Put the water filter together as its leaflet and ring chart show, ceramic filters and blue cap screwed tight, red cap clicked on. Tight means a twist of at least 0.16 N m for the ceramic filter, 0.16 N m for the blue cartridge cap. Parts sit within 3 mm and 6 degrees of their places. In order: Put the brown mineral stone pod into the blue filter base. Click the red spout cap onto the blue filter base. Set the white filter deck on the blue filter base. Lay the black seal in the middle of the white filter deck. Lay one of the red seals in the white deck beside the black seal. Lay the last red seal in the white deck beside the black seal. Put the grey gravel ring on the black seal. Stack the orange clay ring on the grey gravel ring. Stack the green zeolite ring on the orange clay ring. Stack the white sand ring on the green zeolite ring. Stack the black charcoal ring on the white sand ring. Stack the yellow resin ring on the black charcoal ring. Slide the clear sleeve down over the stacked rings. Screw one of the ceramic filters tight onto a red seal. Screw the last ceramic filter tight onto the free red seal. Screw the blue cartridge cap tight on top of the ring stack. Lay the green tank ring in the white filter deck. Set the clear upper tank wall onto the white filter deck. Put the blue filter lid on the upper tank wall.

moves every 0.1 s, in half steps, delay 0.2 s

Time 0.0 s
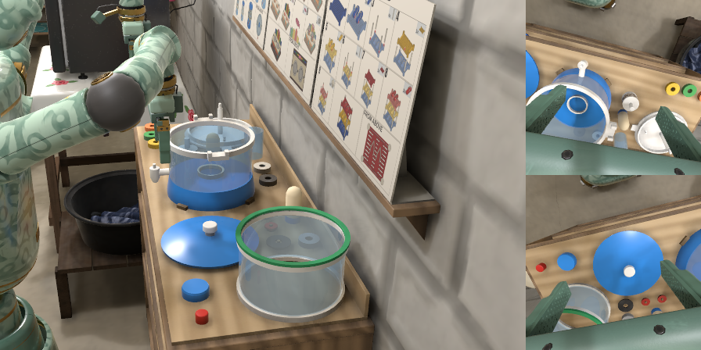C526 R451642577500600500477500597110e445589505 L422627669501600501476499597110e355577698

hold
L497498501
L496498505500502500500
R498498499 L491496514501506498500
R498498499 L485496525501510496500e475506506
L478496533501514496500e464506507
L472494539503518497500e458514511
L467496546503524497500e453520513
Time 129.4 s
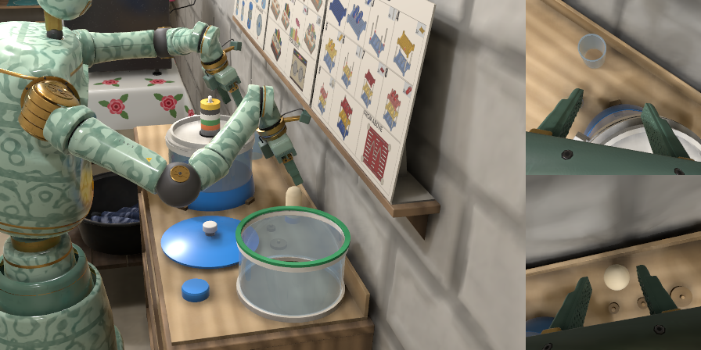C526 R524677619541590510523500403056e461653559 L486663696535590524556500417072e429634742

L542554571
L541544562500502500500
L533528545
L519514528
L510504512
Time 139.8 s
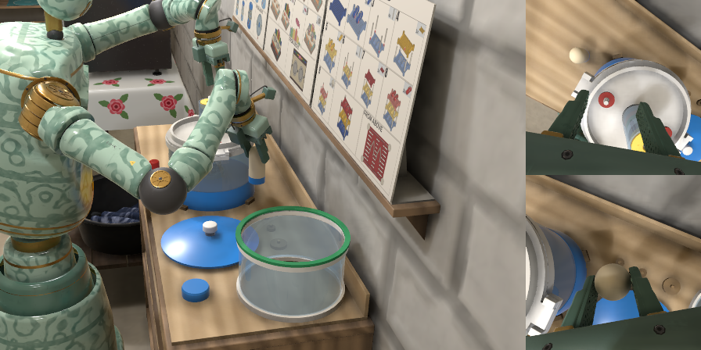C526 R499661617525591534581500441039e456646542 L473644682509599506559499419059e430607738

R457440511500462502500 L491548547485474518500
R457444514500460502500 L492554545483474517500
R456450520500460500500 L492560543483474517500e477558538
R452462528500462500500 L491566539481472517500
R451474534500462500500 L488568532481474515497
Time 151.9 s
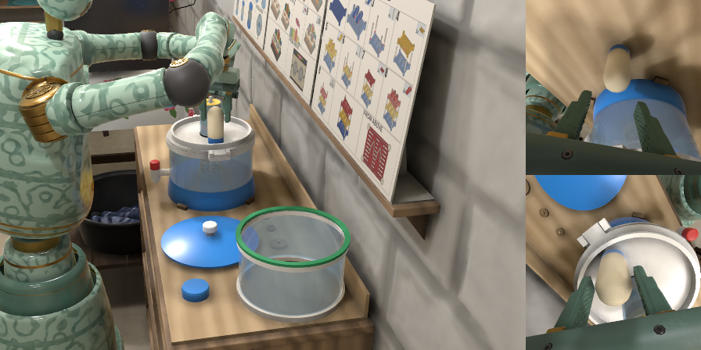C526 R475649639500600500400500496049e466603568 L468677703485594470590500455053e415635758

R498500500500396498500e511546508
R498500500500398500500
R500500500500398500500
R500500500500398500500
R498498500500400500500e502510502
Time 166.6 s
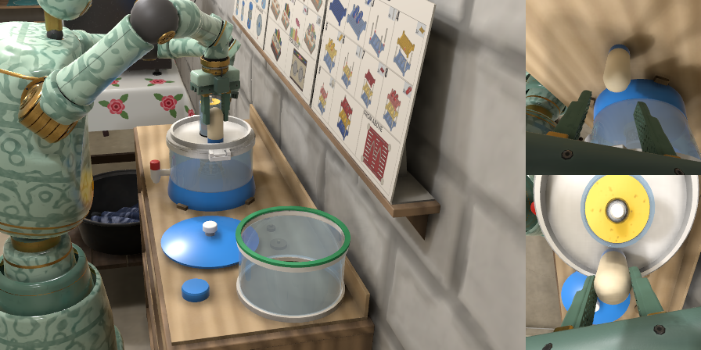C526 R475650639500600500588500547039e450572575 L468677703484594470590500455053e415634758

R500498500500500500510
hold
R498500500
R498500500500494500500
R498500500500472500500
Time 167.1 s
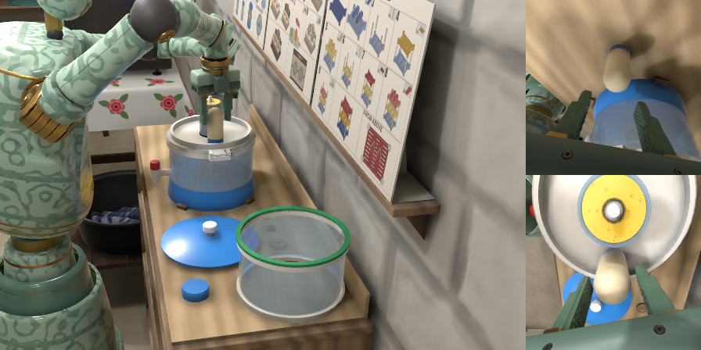C526 R475650639500600500588500547053e450572575 L468677703484594470590500455053e415634758

R498498500500444500500
R498500498500418500500
R500500498500404500500
R500500500500398500500
R500498500500396500500
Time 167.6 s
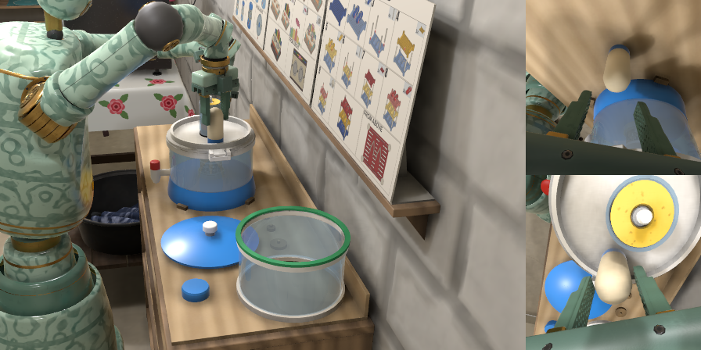C526 R475650639500600500556500583049e455579572 L468677703485594470590500455053e415634758

R498498500500396498500
R498500500502394500500
R498500500500396500500
R500500498500396500500
R498500500500396498500
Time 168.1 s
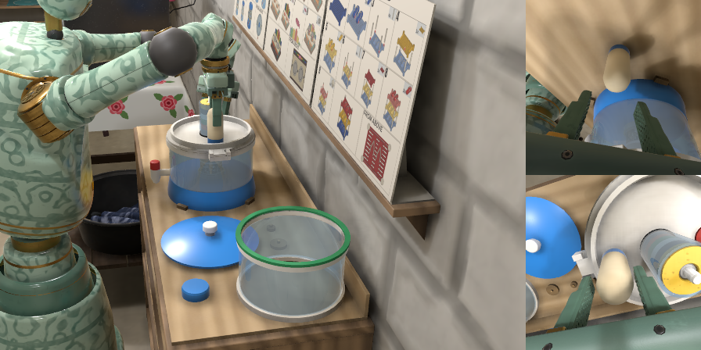C526 R475650639500600500462500592049e461590569 L468677703485594470590500455053e415634758

R498500500500396498500
R498500500500396500500
R500500500500396500500
R500500500500394500500
R498498500500396500500
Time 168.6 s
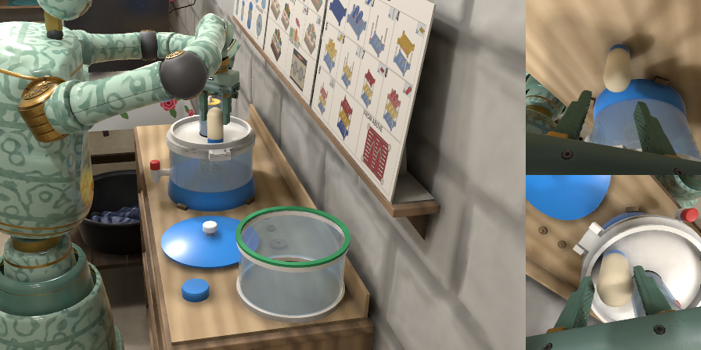C526 R475650639500600500400500510049e465601568 L468677703485594470590500455053e415634758

R498498500500396500500
R498500500500396498500
R498500500500396498500e511548508
R498500500500394500500
R500500500500396500500
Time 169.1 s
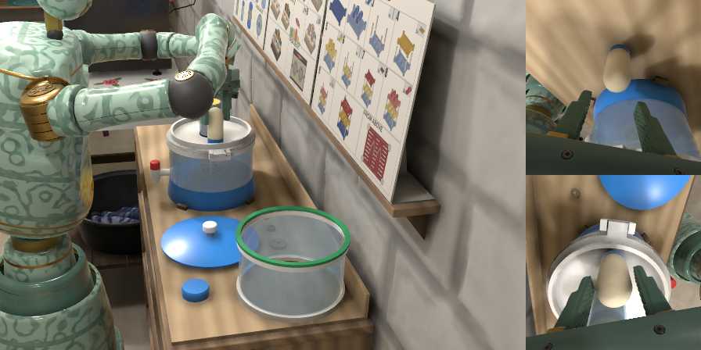C526 R475650639500600500430500429049e468612569 L468677703485594470590500455053e415635758

R500500500502396498500e503522507
R498500500500396498500e500504500
R498498500500394500500e500496502 L498500500
R498498500500396500500e500496500 L500512500
R498500500502396500500e499496496 L500526498
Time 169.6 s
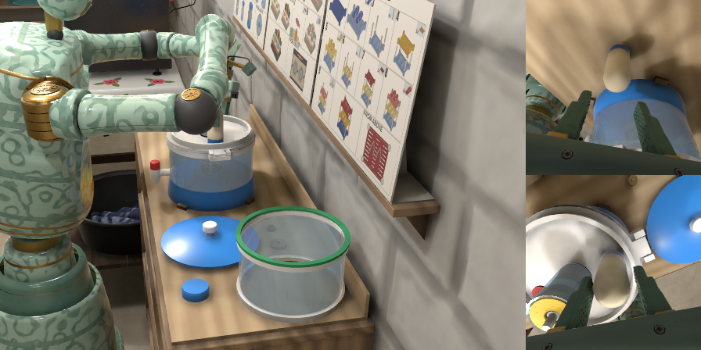C526 R475650639500600500521500402049e469617571 L468677703485594470590500455053e415635758

R498500500502396500500e500502500 L500540498
R498498500500398498500e500502500 L500546498
R498500500500412498500e500502500 L498546500
R500498500500430500486 L498538500
R500498500500460500500e500502500 L498524500500500498500
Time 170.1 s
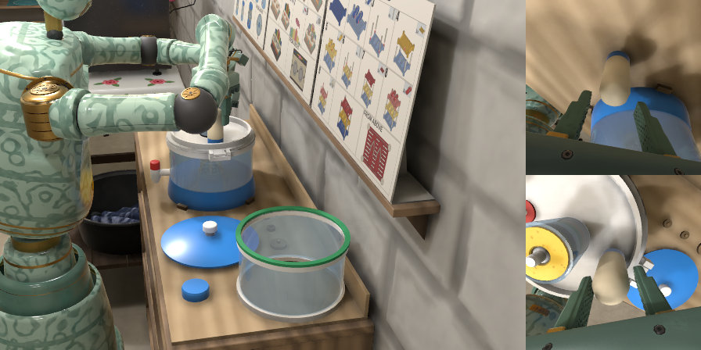C526 R475650639500600500592500461049e469617570 L468687703484594469590501455053e415641757

R500498500500490500500 L500514500500500498480
R498498500500524500500 L500506500
R498500500500552500500
R500500500500574500500
R500498500500588500500
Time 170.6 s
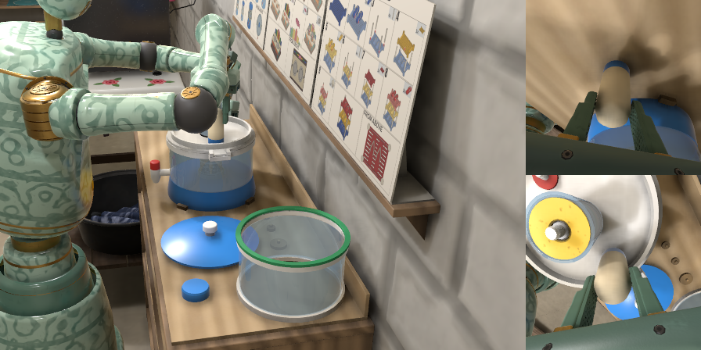C526 R475650639500600500596500473039e469615570 L468691703485594470589500455039e414643756

R500498498500594500500 L498500500500500500494
R500498498500596502500
R500498498500596502500
R500500498500594500500
R502500498498582500500
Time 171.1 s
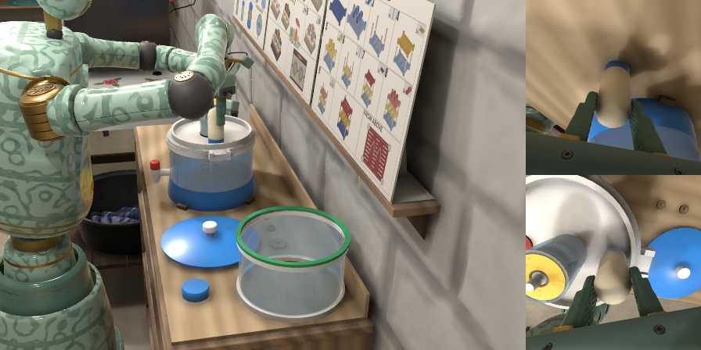C526 R475650639500600501544501410039e467605568 L468691703485594469590500455039e414643757

R502500498500566500500
R500498498500538500500
R500498500
hold
R500498500500504500500
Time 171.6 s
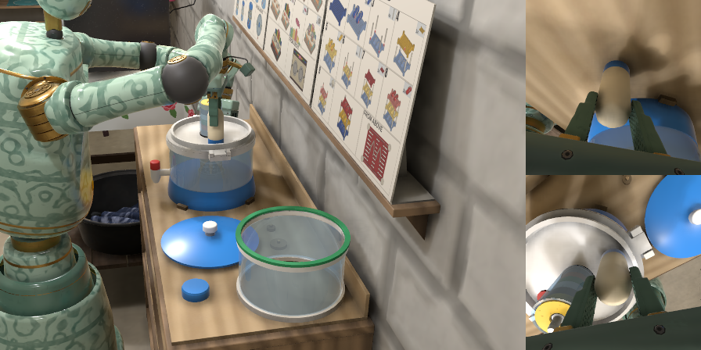C526 R475650639501600500490500400039e465600568 L468691703485594470590500455039e414643757

hold
hold
R500498500500502500514
R500498500500502500510
hold
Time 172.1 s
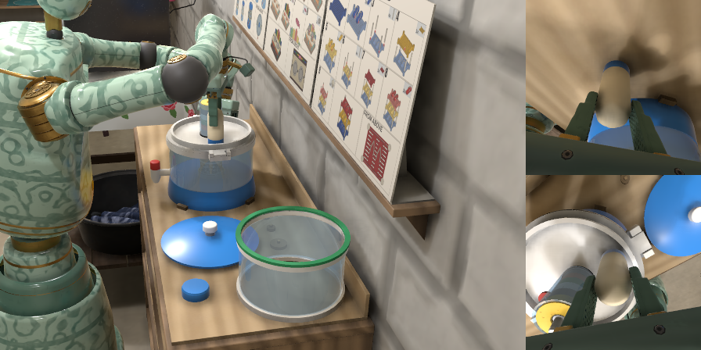C526 R475650639501600500489500401042e465600568 L468691703485594470589500455039e414643757

hold
hold
hold
R498486500 L500490500500500500490
R498472500 L500474500
R498456500 L498448502500494500500
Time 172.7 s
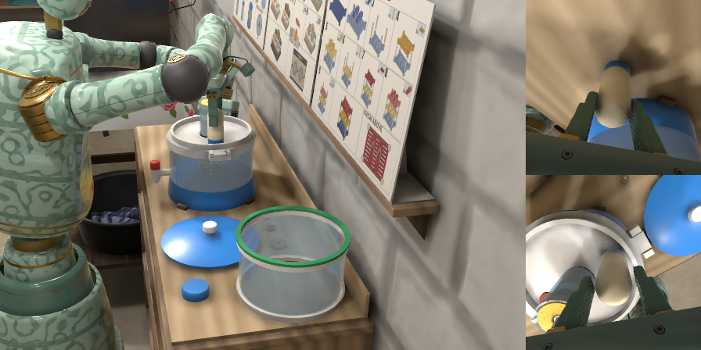C526 R475650639500600500489500401049e465599568 L468691703485594470589500455039e414643757

R498448498 L496426501500484500500
R503456486500502498500 L493412503500474500500
R510470469499502494500 L493408503500468500500
R516482444498506487500 L496408499500464502500
R518494422499508486503 L496412497502462502500
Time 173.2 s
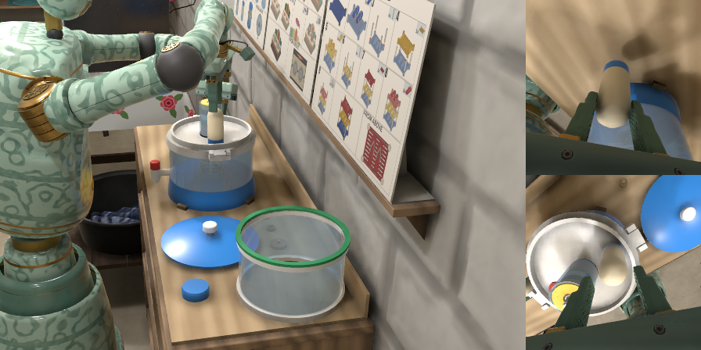C526 R476639637502600500488500401049e462592565 L467674703490594468595499469039e412631761

R513510409498508489500 L497418495502462500500
R505528403499508496503 L498426491502464500500
R497542404500510502500 L500436488500464500500
R493550407499510504504 L500444480500464500500
R492556409499510504500 L499452469500462500500
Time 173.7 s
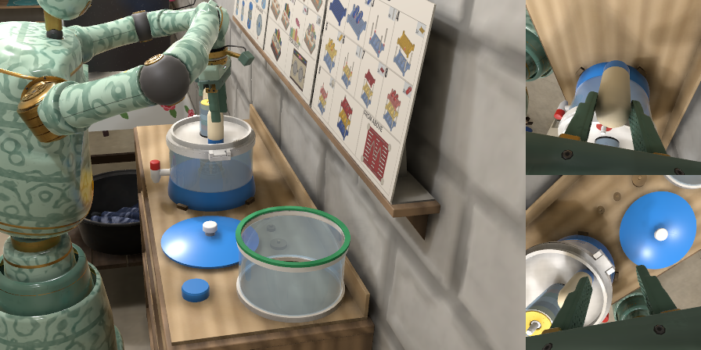C526 R479642615510599499481501402055e455598544 L467652702501595468600500504039e410618762

R492560411499510504504 L497462459500462500500
R491562413501508504500 L497472451498464500500
R491562413501508504504 L500480447496464499500
R491562413499508504500 L501488441496464499500
R491562413499508504504 L499494439498464500500
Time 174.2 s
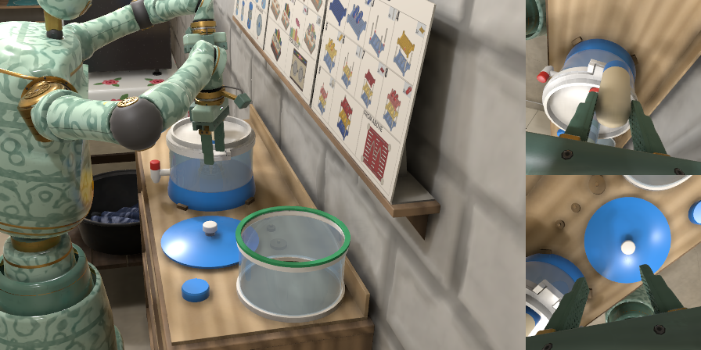C526 R477658591506600500472501404067e443612524 L467642692513594469592500538039e413609759

R491562415500508502500 L499498441500466500500
R489562415500508502500 L500502447500468500500
R487562414500508502500 L499504461500476500500
R488562412502510502500 L500502478500486500500
R489562415502510502500 L499502492
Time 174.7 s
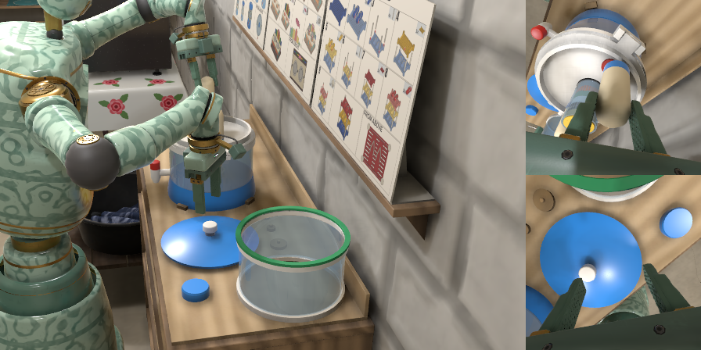C526 R474675567503600499465501406071e425622511 L467642677522594474576500565039e419603751

R489560417500508502500
R488558421500508502500 L498498500
R491550427500508500500
R493536448500506500500 L498498500500498500500
R494522466500504500500
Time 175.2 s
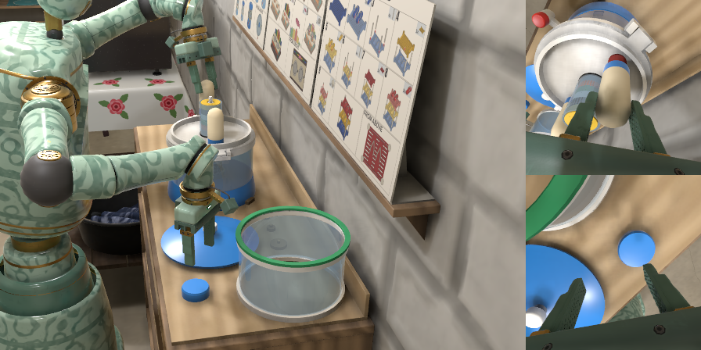C526 R471692545500600500458500409071e410625506 L467642675523594475573500568039e419602750

R497510485
hold
hold
hold
hold
hold
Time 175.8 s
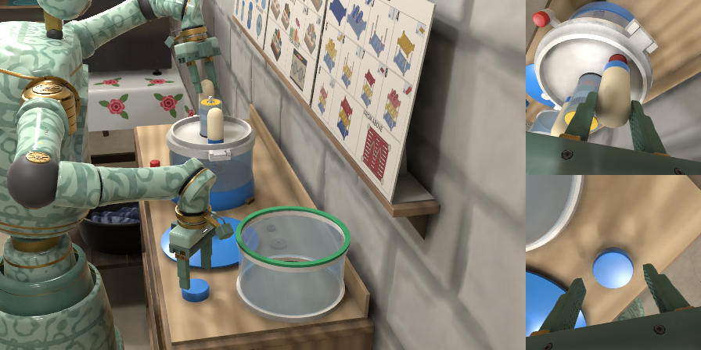C526 R471696539500600500455501410071e408625505 L467642675523594475572500569039e419602750

R500498502
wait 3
L498502500500500498500
L498506500
L498508500500500498500
L498510500
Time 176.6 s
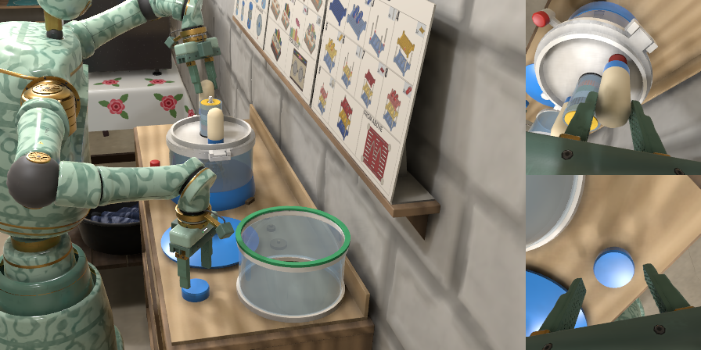C526 R471696539500600500455501410071e408625505 L467643675524594476572499569039e419602751

L498512500
L500514500
L500510502
L498508502
L498506500
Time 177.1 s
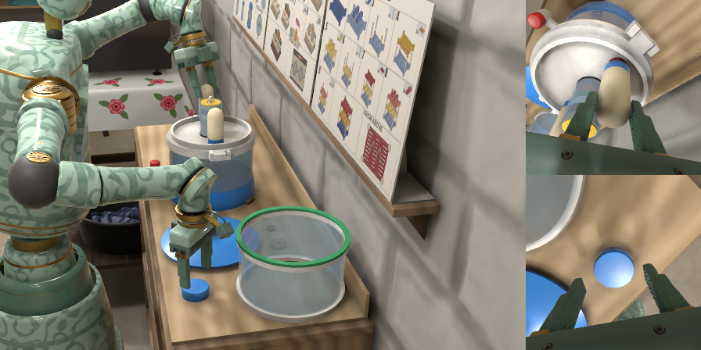C526 R471696539500600500455501410071e408625505 L467646675524594476572499569039e420604751

L498506500
hold
hold
L500500500500500500514
L500500500500500500512
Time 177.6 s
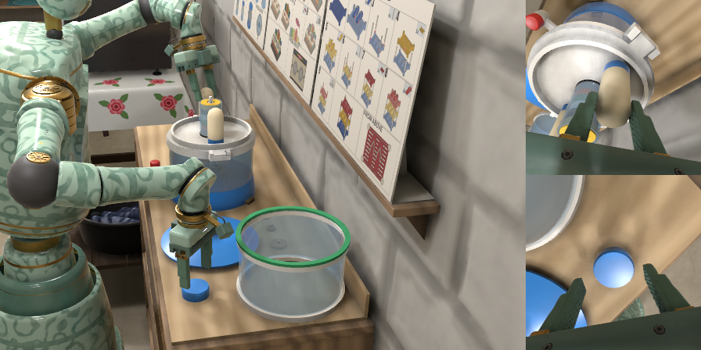C526 R471696539500600500455501410071e408625505 L467647675525594476572499569039e420605751

L500500500502498502500
L498500500505494505500
L500500502510490510500
L500500502516486515500
L500502500517482519500
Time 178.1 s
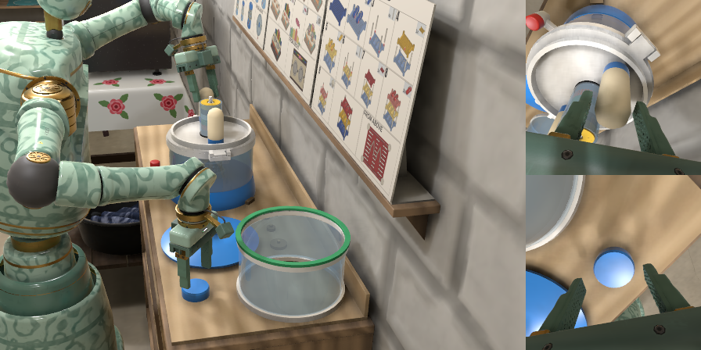C526 R471696539500600500455501410071e408625505 L467648675522596480569499572051e421603749

L498502500516478521500
L498502500516480521500
L498502500514482521500
L498500500509488516500
L498498500506488509500
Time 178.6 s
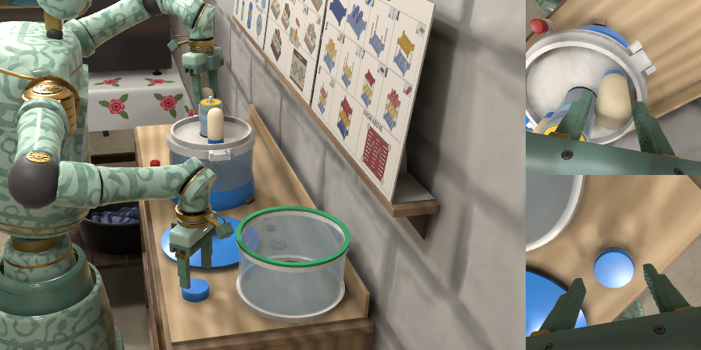C526 R471696539500600500455501410071e408625505 L467649675504600497556500583051e426594737

L498500502503468505500
L500500502500444500500
L500500500500418500500
L498500500500402500500
L498498500500396500500
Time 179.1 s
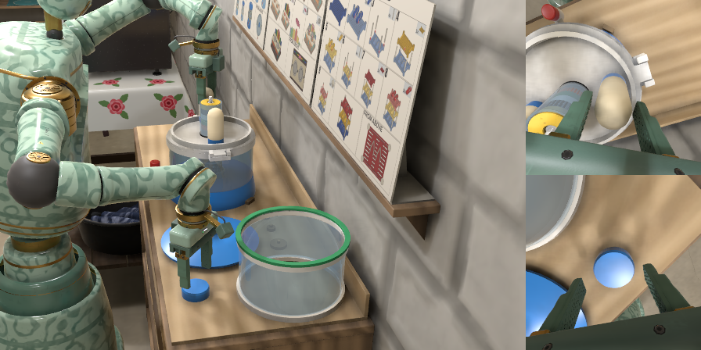C526 R471696539500600500455501410071e408625505 L467649675500600500517500599051e425588734

L498498500500394500500
L500498500500396500500
L500498500502396500500e487472481
L498498500500394500500e491480484
L498500500500396500500
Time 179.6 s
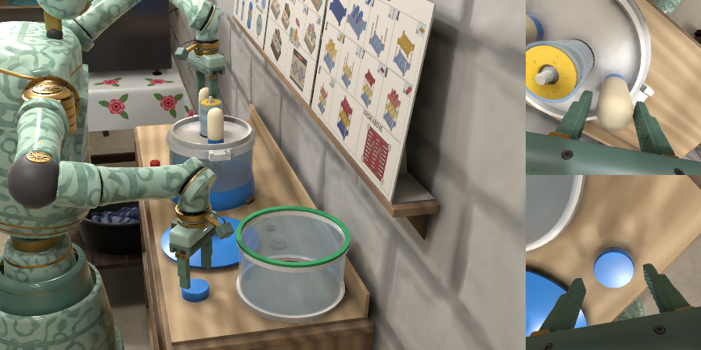C526 R471696539500600500455501410071e408625505 L467649675500600500427500569051e421578728

R500498500 L500498502500412500500
L500498500500430500500
L498498500500460500500
hold
hold
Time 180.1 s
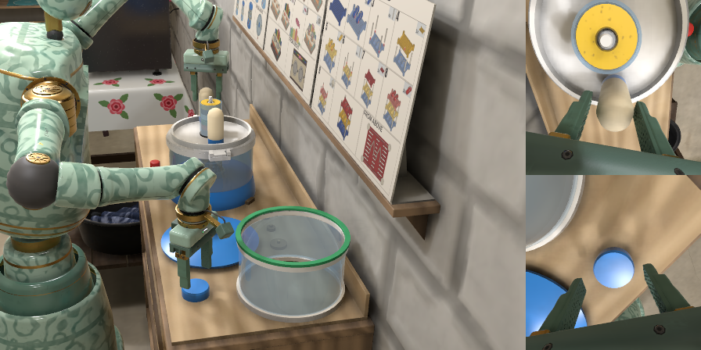C526 R471696539500600501455501410071e408625505 L467649675500600500400500503051e418572723

L500500500
hold
L498500502
L495498503500500500483
hold
hold
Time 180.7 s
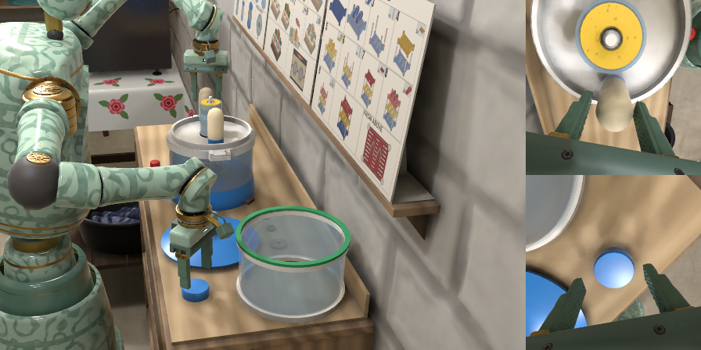C526 R471696539500600500455501410071e408625505 L467649675500600500400500503039e417572723

L500500500
L500500500500504500500
L500500500500528500500
L500500500500556500500
L500500500500580500500
L500500500500594500500
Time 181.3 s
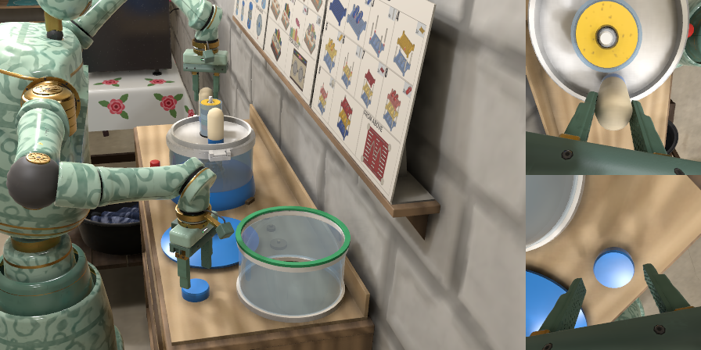C526 R471696539500600500455501410071e408625505 L467649675500600500402500517039e419574725

L498500500498602500500
L498500500498604500500
L498498500498602500500
L498498500498600500500
L498498500498604500500
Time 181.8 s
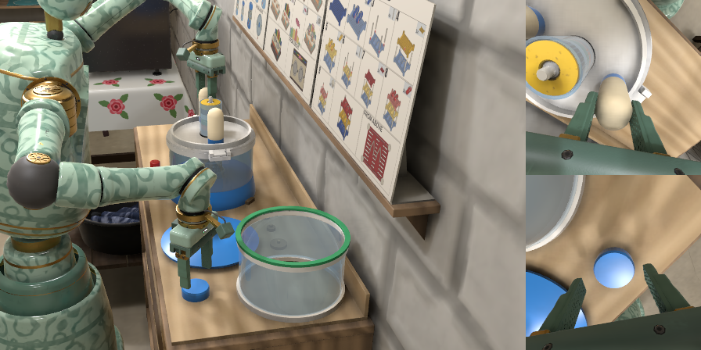C526 R471696539500600500455501410071e408625505 L467649675500600501452499588039e423585732

L500498500498602500500
L500498500498602500500
L498498498498602500500
L498498498498602502500
L500498500498602502500
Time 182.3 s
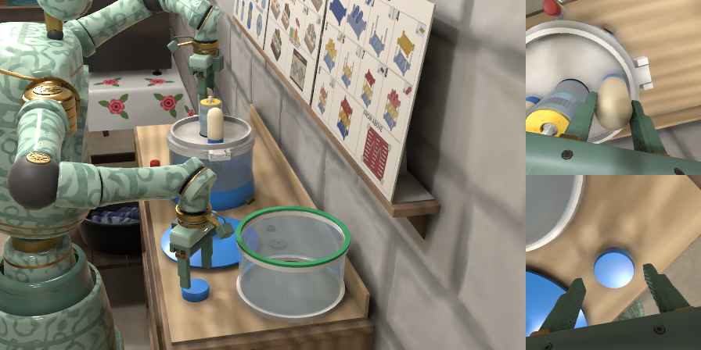C526 R471696539500600500455501410071e408625505 L467649675501600501553499585039e428596736

L500498500498604502500
L500498500498602502500
L500498500498602500500
L500500500498602500500
L500498500498602500500e511546498
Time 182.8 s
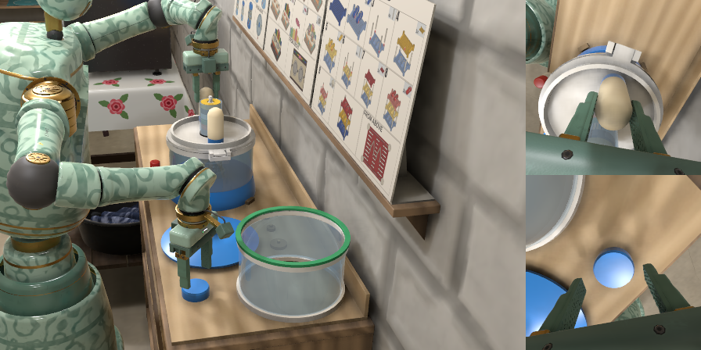C526 R471696539500600500455501410071e408625505 L467649675500600500599500514039e431607737

L500498500500602500500
L500498500500602500500e507528493
L500500500500602500500e502512498
L500500498500604500500e503506496
L500498498500602500500e503504496
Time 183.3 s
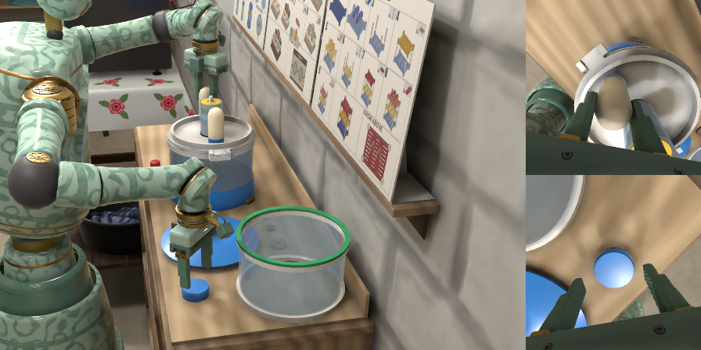C526 R471696539500600500455501410071e408625505 L467649675500600500568500427039e433615736

L500498500500602500500e500498500
L500498500500602500500e500494498
L500498500500604500500e500494498
L500498500500602500500e500494498
L500498498500602500500e500500500
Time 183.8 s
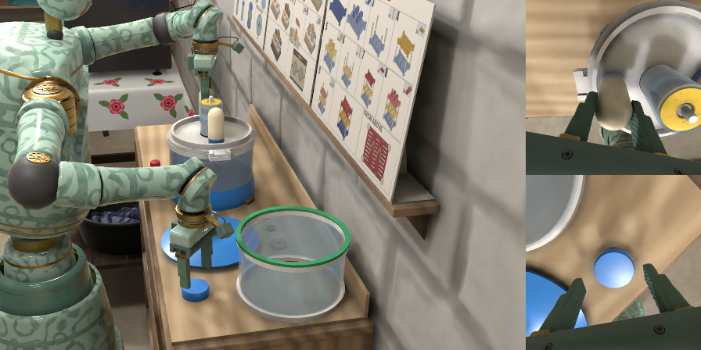C526 R471696539500600500455501410071e408625505 L467649675500600500478500402039e433616736

L500498498500602500500e500502500
L500498500500604500500e500500498
L498498500500600500500e500500500
L498498500500586500500
L498498500500568500500
